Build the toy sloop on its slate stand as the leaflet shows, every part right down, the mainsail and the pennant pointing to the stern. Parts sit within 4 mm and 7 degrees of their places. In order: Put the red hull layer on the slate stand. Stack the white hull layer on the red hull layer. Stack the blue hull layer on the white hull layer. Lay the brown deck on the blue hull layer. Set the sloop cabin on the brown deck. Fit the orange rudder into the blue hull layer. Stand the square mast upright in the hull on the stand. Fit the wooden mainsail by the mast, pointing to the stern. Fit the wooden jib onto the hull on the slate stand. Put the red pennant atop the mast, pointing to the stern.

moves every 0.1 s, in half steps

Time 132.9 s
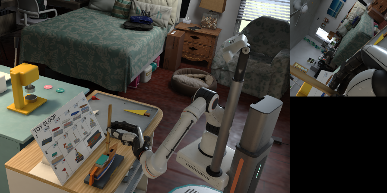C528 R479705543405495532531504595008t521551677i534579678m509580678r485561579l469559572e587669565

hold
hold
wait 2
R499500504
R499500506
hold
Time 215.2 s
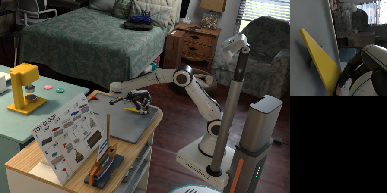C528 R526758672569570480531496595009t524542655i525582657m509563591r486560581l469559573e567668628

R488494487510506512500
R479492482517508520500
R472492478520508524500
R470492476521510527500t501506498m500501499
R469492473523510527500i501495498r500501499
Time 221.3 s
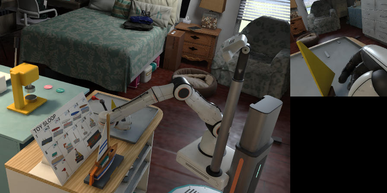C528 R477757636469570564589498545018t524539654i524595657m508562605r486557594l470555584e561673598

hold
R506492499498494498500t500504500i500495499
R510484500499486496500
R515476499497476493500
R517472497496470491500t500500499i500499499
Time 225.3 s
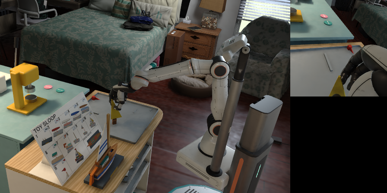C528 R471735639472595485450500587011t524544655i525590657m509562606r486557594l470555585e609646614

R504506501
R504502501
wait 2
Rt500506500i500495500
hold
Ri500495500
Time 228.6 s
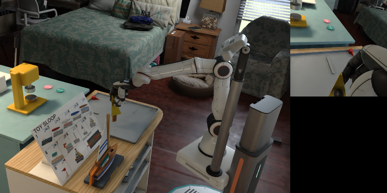C528 R472728635471595484448498585000t525555654i527576656m509564589r485561579l469559572e612646613

R509466424503486507500
R509462412503482507500
R509464410501482506500
R510466408501480504500
R508468406501480504500
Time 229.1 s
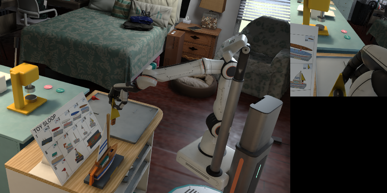C528 R474718609468593483435492575000t525555654i527576656m509564589r485561579l469559572e621645612

R508472406500480502500
R509474404500480500500
R509476404500478500500
R506482405498478498500
R507486403498478498500
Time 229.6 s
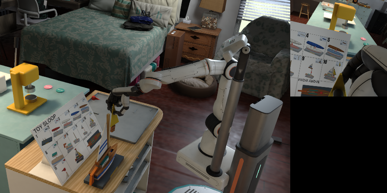C528 R476712586471593479423491563000t525555654i527576656m509564589r485561579l469559572e622645611

R507488402501478496500
R507492402501480494500
R505496403501480494500
R504504409502480492500
R501512421500484492500
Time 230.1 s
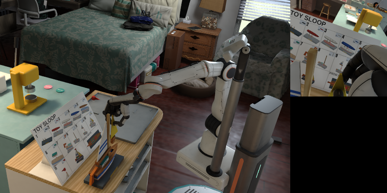C528 R478711559480595477413493548000t525555654i527575656m509564589r485561579l469559572e615645607

R498520447499490496500
R497524473
R499516494
hold
R502498502
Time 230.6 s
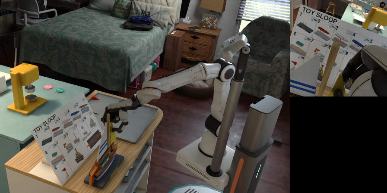C528 R478716551483596476410495544000t525555654i527575656m509564589r485561579l469559572e611646605

hold
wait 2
R502504502
R500508502500502500500
R500510502
R500510500
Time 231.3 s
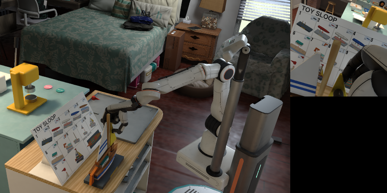C528 R477718551483596476411495545000t525555654i527576656m509564589r485561579l469559572e611646605

R502508500
R502508500
hold
hold
hold
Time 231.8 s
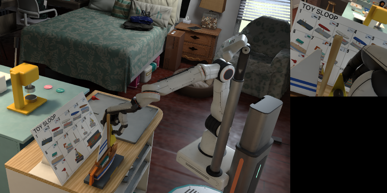C528 R477719551483596476411495545000t525555654i527575656m509564589r485561579l469559572e610646605

hold
hold
R502510502500502500500
R504520503
R502522500
R502514500
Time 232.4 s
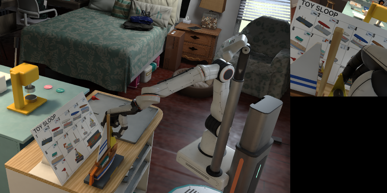C528 R477723551482596477411495546000t525555654i527576656m509564589r485561579l469559572e610646604

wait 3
Rt501504498i501495497
Rt500501499i500498499
Rt500499500i500501500
Rt500499500
Rt500498500i500502500
Rt500498500i500502500
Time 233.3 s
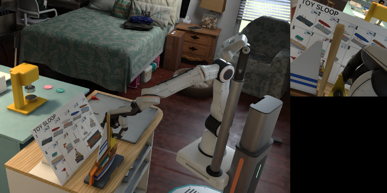C528 R477724551482596477411495546000t524553654i526577657m509564589r485561579l469559572e610646604

Rt500494500i499508500m500499502r500499502l500499502
Rt500491500i498511500m500499508l500500504
Rt500494500m500497511r500497508l500499505
Rm499498510r500498505l502497508
Rm499500508r501496506
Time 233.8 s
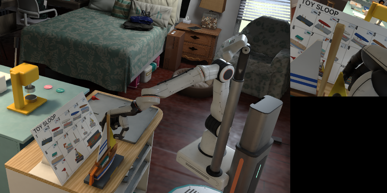C528 R477724551482596477411495546009t524545654i525589657m509561600r486558586l469558578e610646604

Rm500500503r501498505l501499503
R502496502m500501503l500500503
R505482507r500500503
R508462510m500501502r499500502
R510440512r499501502l501499501
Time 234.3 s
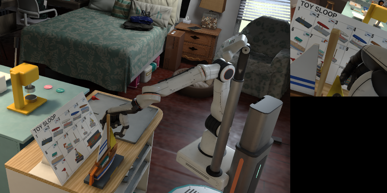C528 R478720552482596477411495546009t524545654i525589657m509562604r486556592l469556584e611646605

R510430510
R506436509r500501502
R505456507
R502480502
R502492500
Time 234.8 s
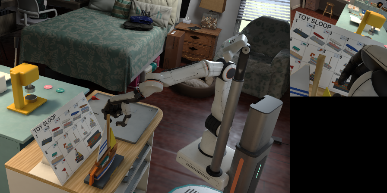C528 R479707554482596477411495546009t524545654i525589657m509562605r486557594l470555585e614646607

hold
R502498502
hold
hold
hold
R500498502
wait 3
R502496502
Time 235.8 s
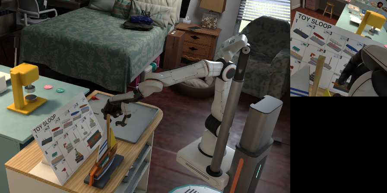C528 R479707554482596477411495546009t524545654i525589657m509562605r486557594l470555585e614646606

R502488502e500488500
R502474502e500474500
R502462500e500462500
R502452500e498458500
R502444500e498458500
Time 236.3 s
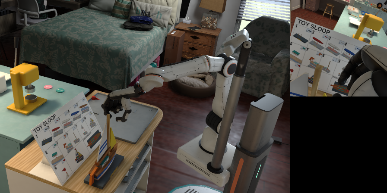C528 R479699554482596477411495546009t524545654i525589657m509562605r486557594l470555585e614638607

R502450502e500460500
R502454502e500460500
R502462502e498460500
R502460500e498458500
R502458500e498458500
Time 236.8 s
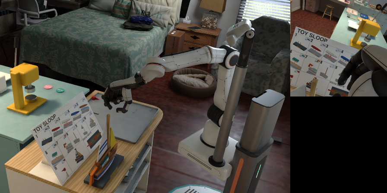C528 R479688554482596477411495546009t524545654i525589657m509562605r486557594l470555585e614627607

R502454502e500458500
R502456502e500460500
R502460502e498460500
R502460500e498460500
R502458500e498458500
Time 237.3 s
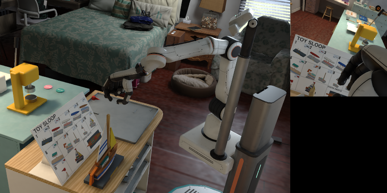C528 R479675554482596477411495546009t524545654i525589657m509562605r486557594l470555585e614616607

R502458502e500458500
R502462502e500458500
R502468502e498458500
R502482502e498474500
hold
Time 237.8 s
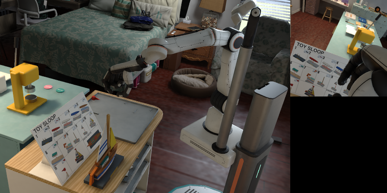C528 R479667554482596477411495546009t524545654i525589657m509562605r486557594l470555585e614605606

hold
R502496500
hold
hold
B503501500
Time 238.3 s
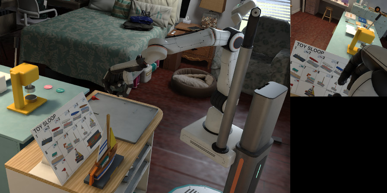C528 R479667554482596477411495546009t524545654i525589657m509562605r486557594l470555585e614606606

B515502500
B528504500
B534505500
B528504500
B513502501
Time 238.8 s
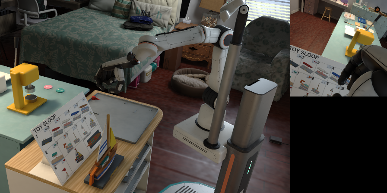C528 R469667561482596477411495546009t524545654i525589657m509562605r486557594l470555585e603606614

hold
hold
hold
hold
hold
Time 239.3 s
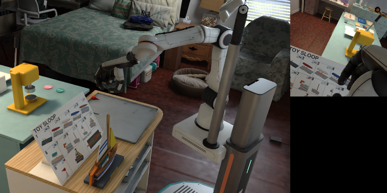C528 R469667561482596477411495546009t524545654i525589657m509562605r486557594l470555585e603606614

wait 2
Rt500499502i499501503
Rt500490511i497513514
Rt500471521i496535521
Rt501453520i496549515
Rt498457510i500541504
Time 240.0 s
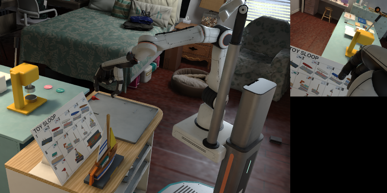C528 R468667561482596477411495546043t524525672i520616677m509562605r486557594l470555585e603606614

Rt497469499
Ri502507498
Rt499493498
hold
hold
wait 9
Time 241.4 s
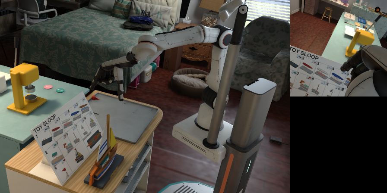C528 R468667561482596477411495546098t521484675i522645677m509562605r486557594l470555585e603606614

R494502521502494502500t500509502i500496501
R483506544505488505500t500514502i500490501
R474510568508482510500t500515501i500490500
R467512583510478512500t500511500i500492499
R465516593512476513500t500509499i500492499
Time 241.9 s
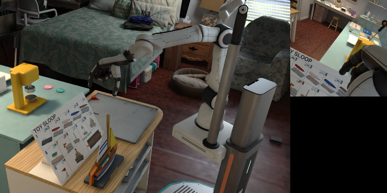C528 R461670577479596480406486530074t522502677i522632678m509562605r486557594l470555585e605605617

R467518593514476513500t500511500i500488500
R471518584514478513500t500511500i500488500
R475518577512480513500t500512500i500488500
R478518569512482511500t500510500i500488500
R481516564513486509500t500509500i500488500
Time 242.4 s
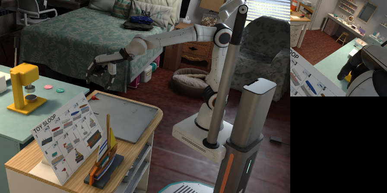C528 R453675598473596487404474509047t522519677i522612678m509562605r486557594l470555585e604605619

R483516556511486506500t500509500i500488500
R486516552509486506500t500509500i500488500
R486516550509488506500t500510500i500488500
R488514549509490506500t500510500i500494500
R489514547509488504500t500511500i500495500
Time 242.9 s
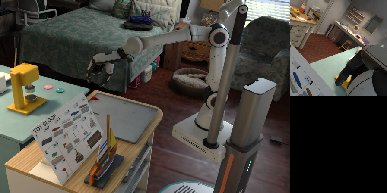C528 R448680612470595493405470494024t522534677i522597678m509562605r486557594l470555585e600606621

R489516547509488504500t500501499i500497499r500500499
R486518548509488504500t500504499i500491499m500500497r500501497l500501498
R488520551510486502500t499503500i499498500m500500501r500501500l500501500
R487522555512484502500t500504500i500499500m499500500r499500500
R486524558513484505500t500499500i500502500m500500502r500500502l500500501
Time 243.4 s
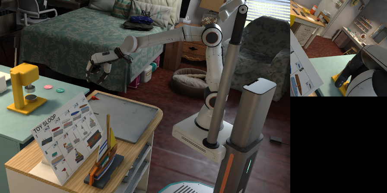C528 R444685624469595498407470480016t521539676i522592678m509562605r486558593l470556584e593607623

R488528561513484505500t500501500i500501500
R487532569514482503500
R485536575516478503500t500501500
R484542580516476503500
R486546583518476503500
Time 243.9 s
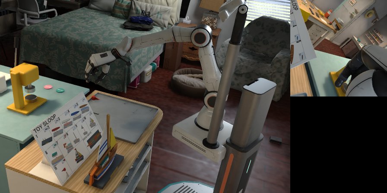C528 R439696646466594506415472456016t521540676i522593678m509562605r486557594l469556584e582611630

R487550589520476504500
R489554589518476503500
R489556589518476503500
R491558586518474502500
R491560586516474499500
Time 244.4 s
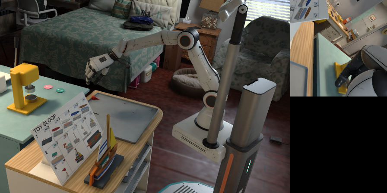C528 R435712671462592513429481432017t521540676i522593678m509562605r486557594l469556584e568621643

R493562586515476499500
R496560583515476499500
R498562583515476499500
R498564583513476496500
R498568583513476496500
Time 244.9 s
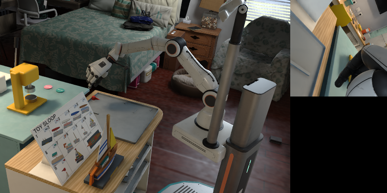C528 R433730694461591516447492415017t521540676i522593678m509562605r486557594l469556584e555639659

R499566577511476496500
R502566574511478496500
R503564566509480498500
R504554544506488499500
R502538519502496500500
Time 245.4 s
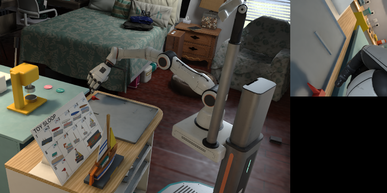C528 R433747710461591515463500407017t521540676i522593678m509562605r486557594l469556584e547665671

R502516502502500500500
hold
hold
hold
hold
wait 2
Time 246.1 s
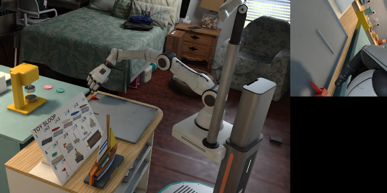C528 R433748710461591516462500407017t521540676i522593678m509562605r486557594l469556584e547666672

R505498497
hold
hold
R502496500
hold
R502506500
